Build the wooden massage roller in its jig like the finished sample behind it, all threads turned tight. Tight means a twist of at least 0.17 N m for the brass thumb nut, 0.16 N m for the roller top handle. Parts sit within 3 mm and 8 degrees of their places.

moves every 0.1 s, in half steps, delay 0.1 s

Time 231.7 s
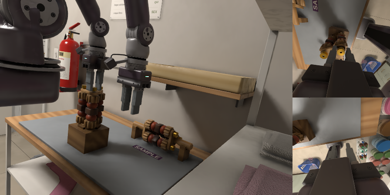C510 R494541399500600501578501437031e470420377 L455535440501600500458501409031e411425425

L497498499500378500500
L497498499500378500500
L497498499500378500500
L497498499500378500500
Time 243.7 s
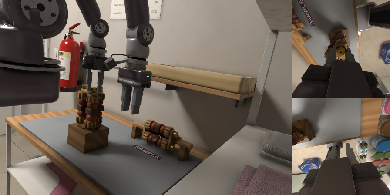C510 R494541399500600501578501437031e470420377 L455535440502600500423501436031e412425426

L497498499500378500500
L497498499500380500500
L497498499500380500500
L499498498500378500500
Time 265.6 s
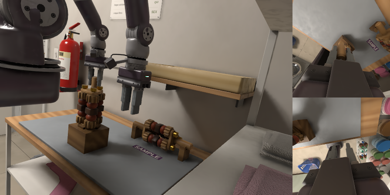C510 R494541399500600501578500437031e471420377 L447532472501600501600499504029e407427440

L501444461500404500500
L500446460500404500500
L499444455499402498500
L500446450499406498500
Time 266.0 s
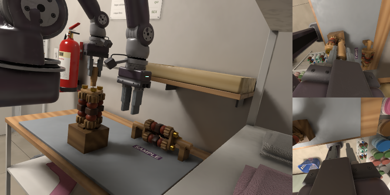C510 R494541399500600501578501437031e471420377 L447521463501600501574499567029e402420433

L501450447500412500500
L500460445498424501500
L500476450498440501500
L500494460498456501500
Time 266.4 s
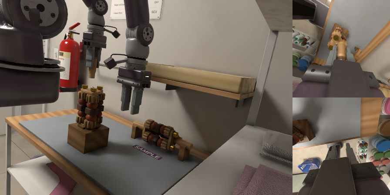C510 R494541399500600501578501437031e471420377 L448513452501600500528499596029e398416426

L501508476500472500500
L498512489499486498500
hold
hold
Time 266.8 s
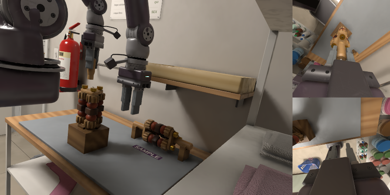C510 R494541399500600501578501437031e471420377 L448515449501600500515500599029e398416425

hold
hold
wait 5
L507502496
L514508496
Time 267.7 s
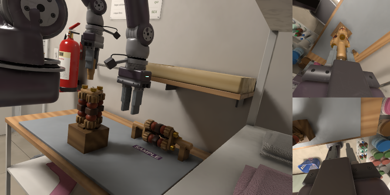C510 R494541399500600501578500437031e471420377 L448515449501600500515500599029e398416425

L517520496
L513532498
L506532498
L500524500
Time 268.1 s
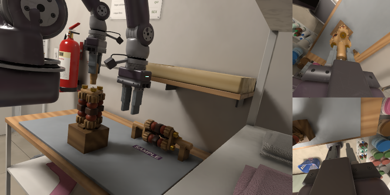C510 R494541399500600501578501437031e471420377 L452521449501600500515500599029e403419426

L496518498
L496514498
L497508499
hold
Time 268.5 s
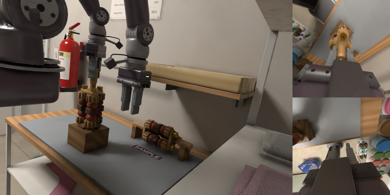C510 R494541399500600501578501437031e471420377 L451524449501600500515500599029e404420427

hold
L499500498500504500500
L499500498500514500500
L498500501500536500500
L498500501500560500500
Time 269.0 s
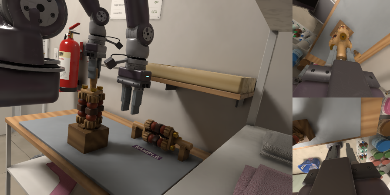C510 R494541399500600501578501437031e471420377 L452524449501600500522500598029e405420427

L500500500500586500500
L499500498500606500500
L500500500500618500500
L500500500500620500500
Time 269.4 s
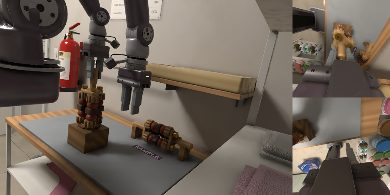C510 R494541399500600501578501437031e471420377 L452524449501600500577499564029e405420427

L499500498500620500500
L499500498499620498500
L499500498499620498500
L499500498500620500500
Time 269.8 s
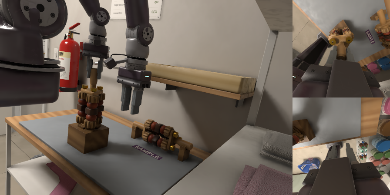C510 R494541399500600501578500437031e471420377 L452524449501600500598499483029e405420427

L499500498500618500500
L499500498500618500500
L499500498499620498500
L499500498499620498500
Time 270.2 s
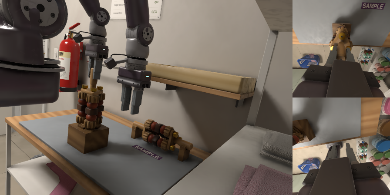C510 R494541399500600501578500437031e471420377 L452524449501600500551500414029e405420427

L498500497500620500500
L498500497500622500500
L498500497499620498500
L499500498499620498500
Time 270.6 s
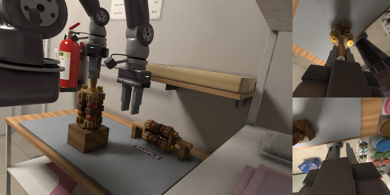C510 R494541399500600501578500437031e471420377 L452524448501600500468500405029e405420427

L498500497500620500500
L498500497500620500500
L497500499500620500500
L497500499500620500500
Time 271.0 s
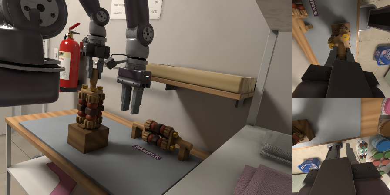C510 R494541399500600501578500437031e471420377 L452524448501600500407501463029e405420427

L497500499500620500500
L497500499500620500500
L497500499500620500500
L497500499500612500500
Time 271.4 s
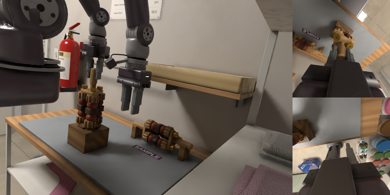C510 R494541399500600501578501437031e471420377 L451524449501600500411501546029e405420427

L497500499500572500500
L497500499500528500500
hold
hold
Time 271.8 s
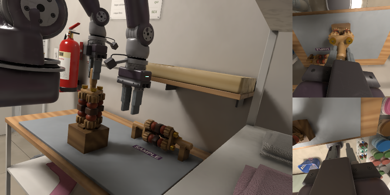C510 R494541399500600501578501437031e471420377 L451524449501600500439500579029e405420427

L497500499500494500510
L497500499500484500509
L499500498500464500500
L499498498500442500500
